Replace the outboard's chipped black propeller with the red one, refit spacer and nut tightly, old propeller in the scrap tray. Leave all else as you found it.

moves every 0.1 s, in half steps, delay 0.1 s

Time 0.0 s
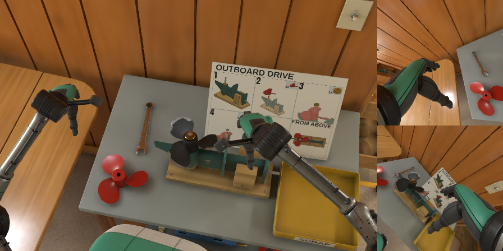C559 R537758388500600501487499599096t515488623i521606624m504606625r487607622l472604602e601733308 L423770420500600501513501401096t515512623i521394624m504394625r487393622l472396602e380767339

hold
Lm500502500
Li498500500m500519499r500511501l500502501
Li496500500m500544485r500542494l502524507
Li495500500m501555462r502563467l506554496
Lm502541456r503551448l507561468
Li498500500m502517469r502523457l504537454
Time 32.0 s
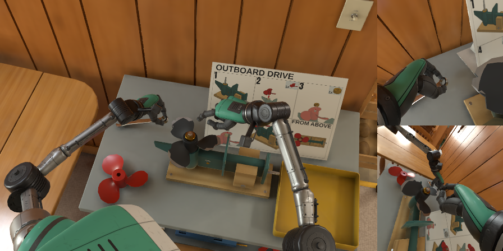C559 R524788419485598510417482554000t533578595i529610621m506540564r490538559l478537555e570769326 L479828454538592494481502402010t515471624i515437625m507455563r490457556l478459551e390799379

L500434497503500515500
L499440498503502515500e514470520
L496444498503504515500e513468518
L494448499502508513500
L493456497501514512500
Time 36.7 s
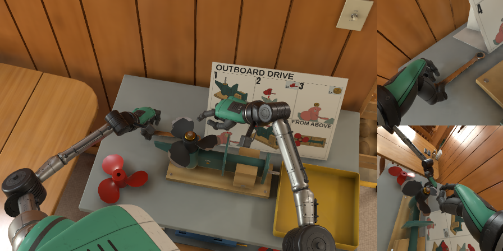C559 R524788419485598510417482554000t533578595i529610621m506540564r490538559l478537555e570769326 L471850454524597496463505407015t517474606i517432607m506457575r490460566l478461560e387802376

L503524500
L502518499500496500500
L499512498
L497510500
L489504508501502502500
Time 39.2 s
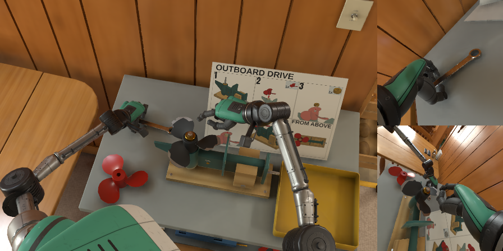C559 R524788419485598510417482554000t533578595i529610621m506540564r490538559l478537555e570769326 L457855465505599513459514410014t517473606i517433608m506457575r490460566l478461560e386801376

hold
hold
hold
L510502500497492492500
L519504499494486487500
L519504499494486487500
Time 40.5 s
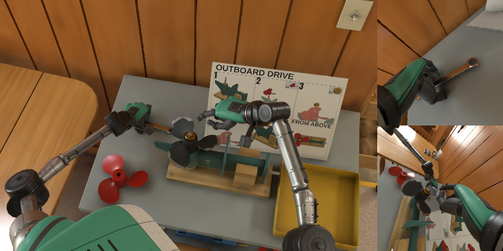C559 R524788419485598510417482554000t533578595i529610621m506540564r490538559l478537555e570769326 L462856465513599510468514406014t517474606i517433608m506457575r490460566l478461560e389804376

Lt501501501
L500506500
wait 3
Lt501496501i501505500
hold
Li501505500
Lt500497500i500505500
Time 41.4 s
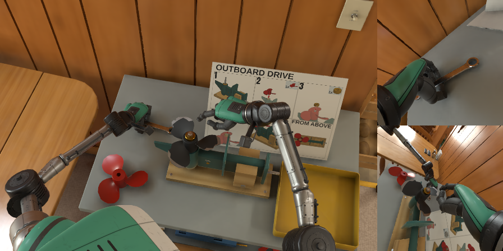C559 R524788419485598510417482554000t533578595i529610621m506540564r490538559l478537555e570769326 L462857465513599510468514406009t518471606i518437608m506457575r490460566l478461560e389804376

Li500505500
Lt500503501i501505500
Lt500501500i500501499
L500506500t500498499i500503498m500500498r500500498l500500499
L500506500m500500497r500500497l501500497
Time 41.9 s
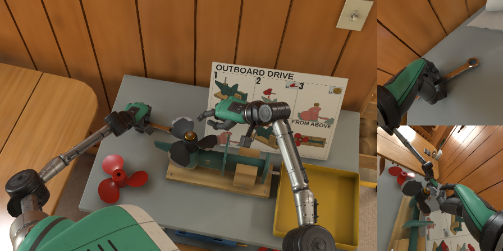C559 R524788419485598510417482554000t533578595i529610621m506540564r490538559l478537555e570769326 L462857465513599510468514406006t517470605i518441608m506457574r490460566l478461560e389804376

Lt501497500i501503499m500500497
Li501504499m500500497r500500497l501500497
Lt500498500m500500497r500500497
L500508500l500499498
Lm500499498r500499498
hold
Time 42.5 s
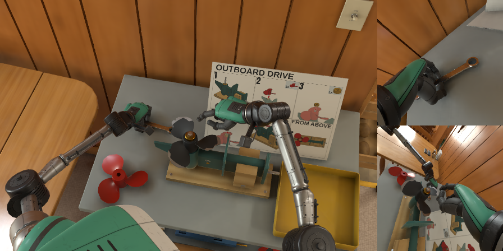C559 R524788419485598510417482554000t533578595i529610621m506540564r490538559l478537555e570769326 L462857465513599511468514406004t518468606i519440608m506457569r490460561l479460555e389804376

hold
L500504500
L498500501500500500500
L498496501506498498500
L500492500512498496500
L500490497510500498500
L500490497t500496498i501508496m500500499l500500499
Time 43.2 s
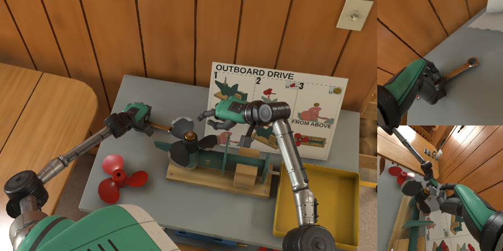C559 R524788419485598510417482554000t533578595i529610621m506540564r490538559l478537555e570769326 L462856465514598514469518407005t518468606i518440609m506456568r490459560l479460555e388804375

L500492500502500499500t500495498m500500498r500499498
Li501509496m500500497l500499498
Lt500493497i502509495r500499498
Lm500499498r500499498l500499498
L499494498
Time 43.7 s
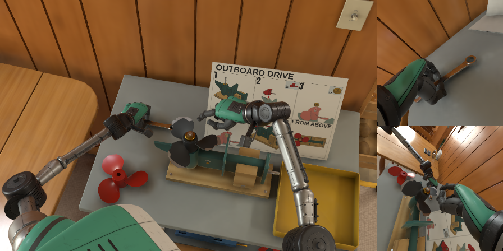C559 R524788419485598510417482554000t533578595i529610621m506540564r490538559l478537555e570769326 L462855465515598517469520407005t518468607i518441609m506456565r490458558l478459553e387804374

L500474497500498500500
L500454497500498497500m500500499r500500499l500500499
L500442500499498491500
L500444503494500485500
L501446504491500477500
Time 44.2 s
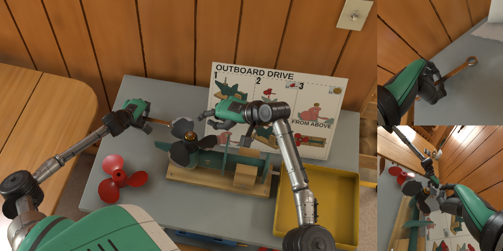C559 R524788419485598510417482554000t533578595i529610621m506540564r490538559l478537555e570769326 L462848465517597517471521407005t518468607i519441609m506455564r490457556l478458551e385802375

L499448506489500471500
L502452506489496466500
L503454508488494465500
L507462510486496463500
L511468509488498462500
